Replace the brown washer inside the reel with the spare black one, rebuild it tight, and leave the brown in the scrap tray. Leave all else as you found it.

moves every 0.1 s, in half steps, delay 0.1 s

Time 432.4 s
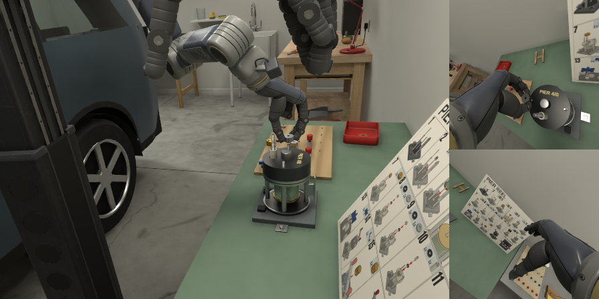C524 R500509312500600500600500492096t515488623i521606624m504606625r487607622l472604602e421513310 L528568414500600500409500459016t515469624i524439625m506437625r490458556l478459551e468531472

L497506500
L499508501
L499510501
L499510501
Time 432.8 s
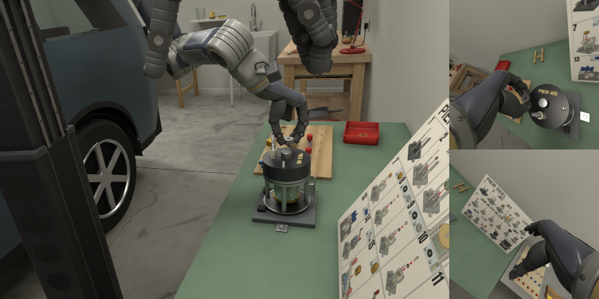C524 R500509312500600500600500492096t515488623i521606624m504606625r487607622l472604602e421513310 L528570414500600500409500459016t515469624i524439625m506437625r490458556l478459551e467531472

L497508503
L497506503
L497506503
hold
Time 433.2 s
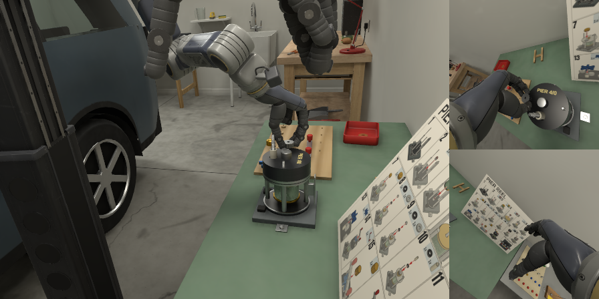C524 R500509312500600500600500492096t515488623i521606624m504606625r487607622l472604602e421513310 L528572414500600500409500459016t515469624i524438625m506437625r490458556l478459551e467532472

hold
L497500503499498501500t500491498i499504499m500506498r500499500
L498500504499496501500t500497499i500502499m500502499r500499500
L498500504500494500500t500501500i500499500m500499500r500501500
L498500504500494500500t500502500i500498500m500498500r500501500
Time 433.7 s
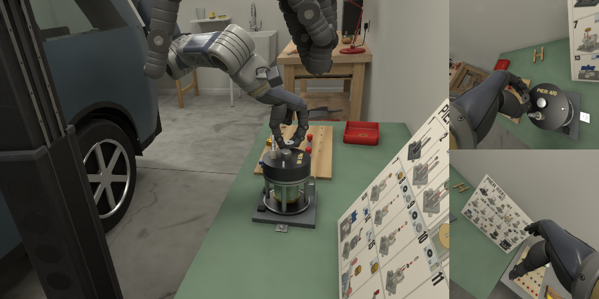C524 R500509312500600500600500492096t515488623i521606624m504606625r487607622l472604602e421513310 L528572414500600500409500458017t515470624i524438625m506437625r490457556l478459551e467532472

L498500504500494500500t500503500i500496500m500497500
L498500504500490500500m500497500
L500498503500474500500t500502500
L500498503500454500500i500498500m500498500r500502502l501502502
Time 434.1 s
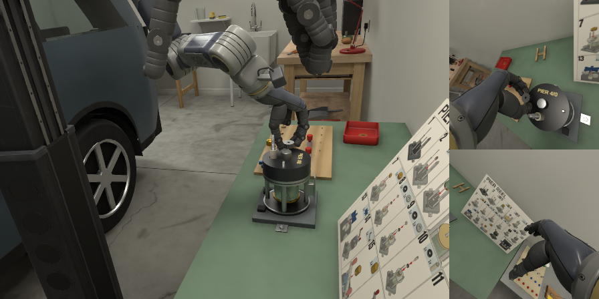C524 R500509312500600500600500492096t515488623i521606624m504606625r487607622l472604602e421513310 L528572414500600500412500453024t515473624i524435625m506434625r490458556l478459551e468531471

L499498501499444499500i500498500r500501506l500502505
L497498500500446500500t500501500r500500505
L497498500500468500500r500500504
L499498501500490500500l501500502
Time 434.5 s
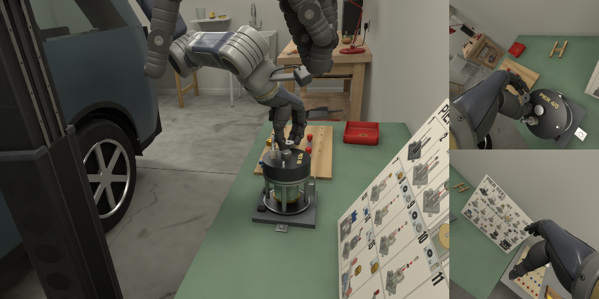C524 R500509312500600500600500492096t515488623i521606624m504606625r487607622l472604602e421513310 L528572414500600500435500424027t515474624i524432625m506432625r490459561l478461555e474528463

L498498504500498500500r500500502
Lr500500502l501500502
Lt500497500i500503500m500504500r500500503l500500503
Lt500496500i500504500m500505500
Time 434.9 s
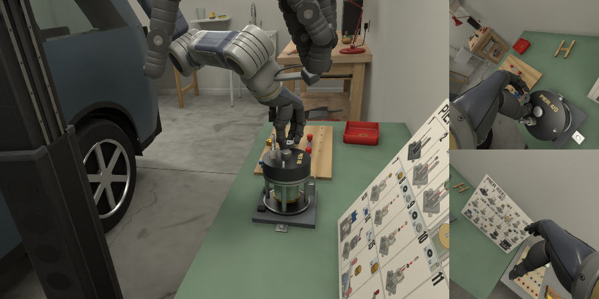C524 R500509312500600500600500492096t515488623i521606624m504606625r487607622l472604602e421513310 L528572414500600500439500420027t515474624i524432625m506432625r490459563l479461557e475528462

Lm500505500
Lt500501500i500504500m500505500
L498498504i500504500m500505500
Li500504500m500500499
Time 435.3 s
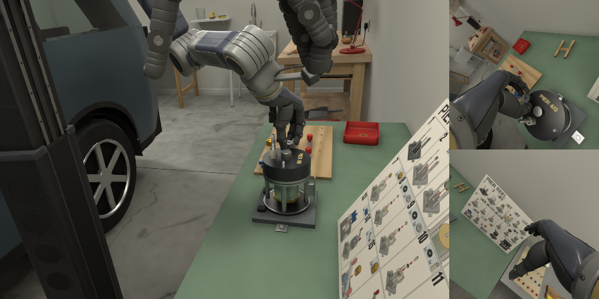C524 R500509312500600500600500492096t515488623i521606624m504606625r487607622l472604602e421513310 L528572414500600500439500421021t514472624i524436625m506437626r490459566l479461559e475528462

Lt501500500i499500500m500501499
Lt501494499i499501499m500503498
Lt501490498i499503499m500505499r500500497l501500497
Lt501490498m500505499
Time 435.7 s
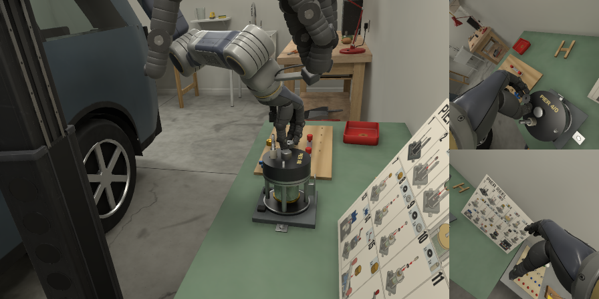C524 R500509312500600500600500492096t515488623i521606624m504606625r487607622l472604602e421513310 L528572414500600500439500421019t515472624i523438625m506438625r490459566l479461559e475528462

L497498503500508500500i499505499m500506498e502498509
L497500503500546500500t501491498r500500497l501500498e482510540
L500500503500588500500t501491498i499506499m499507498l500500498
L497500503499608501500t500489497i500506498r500500497l500500498
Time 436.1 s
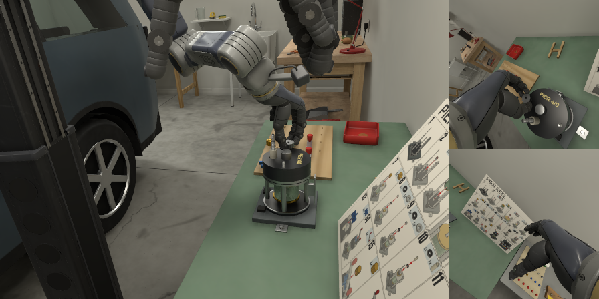C524 R500509312500600500600500492096t515488623i521606624m504606625r487607622l472604602e421513310 L528572414500600500422500437018t515471624i523438625m507440625r491459562l479461556e474528465

L497500503500610500500t500487497r499500497l500500498
L496500501500604500500i499507497m500506497l500499498e413520541
L496500501499596499500r500499497l500499498
L497500500499594499500r500499498l500499498e460504528
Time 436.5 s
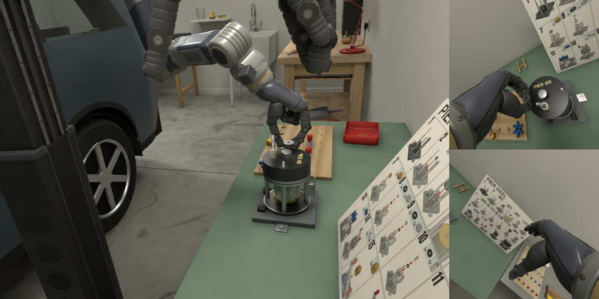C524 R500509312500600500600500492096t515488623i521606624m504606625r487607622l472604602e421513310 L528572414499600501402499519017t516470624i524438625m506440625r490459558l479460553e452535479

L497498500499596499500t499488496e509490549
L497498503499596499500r500499499l500499499
L497500503500598500500
L497500503499590501500
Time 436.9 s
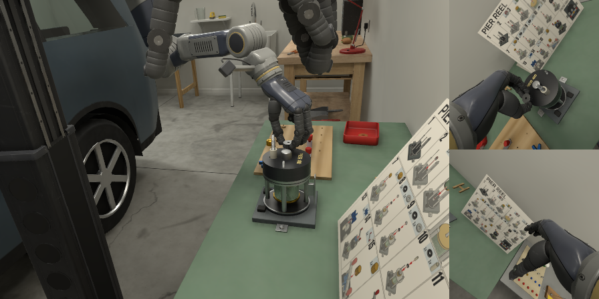C524 R500509312500600500600500492096t515488623i521606624m504606625r487607622l472604602e421513310 L528572414501600501432500573017t515470624i523438625m506440625r490458557l478459551e456532487

L497498503499556501500m500507497r499499499
hold
hold
Lt499489497i499507498
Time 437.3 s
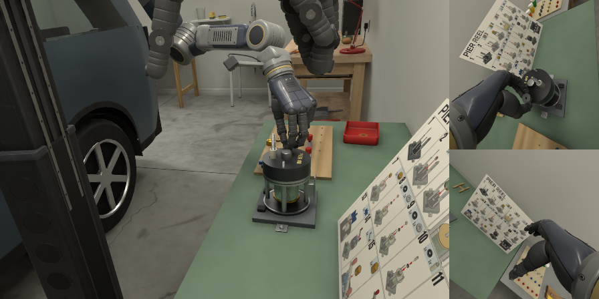C524 R501509312500600500600500492096t515488623i521606624m504606625r487607622l472604602e421513310 L528572414500600500461500592017t515470624i523438625m506440625r490457556l478459551e468526496

L497498503500498500500t500495499i500503499m500503499
L497498503500490500500t501500500i500499500m500501500
L497500503500456500500t500502500i500498500m500499500
L497500503500420500500t500503500i500497500m500497500
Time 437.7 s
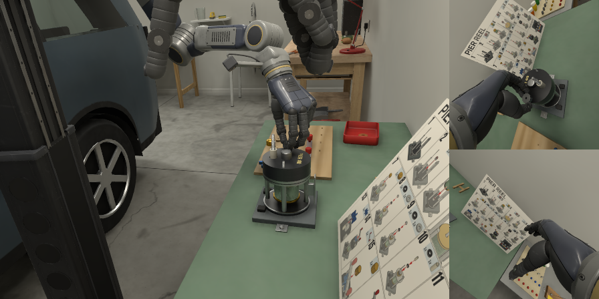C524 R500509312500600500600500492096t515488623i521606624m504606625r487607622l472604602e421513310 L528572414500600500454500589019t515472624i524437625m506439626r490457556l478459551e467526495

L497498503500402500500t500503500i500497500m500497500
L497498503500398500500m500498499e445528434
L499500501501400499500t501500500
L500500503501402499500
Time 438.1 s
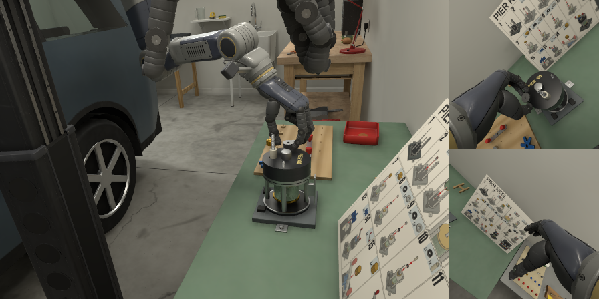C524 R500509312500600500600500492096t515488623i521606624m504606625r487607622l472604602e421513310 L528572414499600500407499537026t515475624i524434625m506435625r490457556l478459551e452534483

L501500504501400499500t500499500
L501500504501396499500e593478462
L501496501500392497500m500499500r500501501l500500501
L500494500500390497500t500501500i500499500m500497500r500501504
